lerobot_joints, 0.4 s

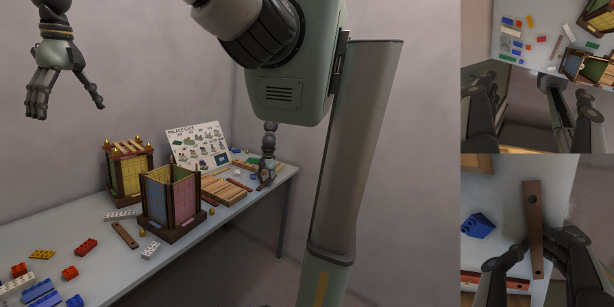R joints 56 74 -125 95 -22 -13 -73, 250 -492 18, 0 0 -100, -100 3 0, 20, tips 0 -22 145, 23 17 146, 0 16 146, -23 16 147. L joints 140 46 -136 109 -73 29 -126, 503 312 497, 1 0 -100, 0 -100 0, 126, tips 0 76 145, 23 -74 147, 0 -74 147, -23 -74 147. Torso joints 914. Base. Camera -96 644 604, 42 -84 -34, -89 -46 4
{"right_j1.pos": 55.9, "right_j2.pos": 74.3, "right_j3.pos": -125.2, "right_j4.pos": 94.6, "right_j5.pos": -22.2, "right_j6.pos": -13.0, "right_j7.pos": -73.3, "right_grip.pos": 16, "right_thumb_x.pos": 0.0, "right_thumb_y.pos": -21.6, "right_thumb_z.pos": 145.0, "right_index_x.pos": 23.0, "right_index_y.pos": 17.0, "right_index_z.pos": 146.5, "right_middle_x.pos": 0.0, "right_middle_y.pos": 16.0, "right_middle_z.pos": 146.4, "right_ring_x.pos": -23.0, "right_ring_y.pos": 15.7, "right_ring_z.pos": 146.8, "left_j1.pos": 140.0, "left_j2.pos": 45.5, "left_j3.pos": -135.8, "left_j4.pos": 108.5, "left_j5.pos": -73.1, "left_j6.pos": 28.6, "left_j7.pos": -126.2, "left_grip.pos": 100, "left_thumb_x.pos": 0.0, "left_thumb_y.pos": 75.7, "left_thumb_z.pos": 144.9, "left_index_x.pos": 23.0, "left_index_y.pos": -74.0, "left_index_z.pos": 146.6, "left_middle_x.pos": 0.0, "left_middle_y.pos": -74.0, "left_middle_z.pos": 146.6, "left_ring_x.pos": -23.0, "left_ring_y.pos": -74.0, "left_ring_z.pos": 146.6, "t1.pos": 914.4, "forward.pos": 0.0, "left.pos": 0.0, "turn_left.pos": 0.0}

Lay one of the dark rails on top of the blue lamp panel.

{"right_j1.pos": 57.5, "right_j2.pos": 76.8, "right_j3.pos": -124.5, "right_j4.pos": 97.4, "right_j5.pos": -24.7, "right_j6.pos": -13.6, "right_j7.pos": -73.8, "right_grip.pos": 4, "right_thumb_x.pos": 0.0, "right_thumb_y.pos": -14.6, "right_thumb_z.pos": 143.4, "right_index_x.pos": 23.0, "right_index_y.pos": 15.5, "right_index_z.pos": 146.0, "right_middle_x.pos": 0.0, "right_middle_y.pos": 12.1, "right_middle_z.pos": 145.4, "right_ring_x.pos": -23.0, "right_ring_y.pos": 12.5, "right_ring_z.pos": 146.1, "left_j1.pos": 140.1, "left_j2.pos": 45.5, "left_j3.pos": -135.8, "left_j4.pos": 108.6, "left_j5.pos": -73.1, "left_j6.pos": 28.6, "left_j7.pos": -126.2, "left_grip.pos": 100, "left_thumb_x.pos": 0.0, "left_thumb_y.pos": 75.7, "left_thumb_z.pos": 144.9, "left_index_x.pos": 23.0, "left_index_y.pos": -74.0, "left_index_z.pos": 146.6, "left_middle_x.pos": 0.0, "left_middle_y.pos": -74.0, "left_middle_z.pos": 146.6, "left_ring_x.pos": -23.0, "left_ring_y.pos": -74.0, "left_ring_z.pos": 146.6, "t1.pos": 914.3, "forward.pos": -0.1, "left.pos": -0.1, "turn_left.pos": 0.0}
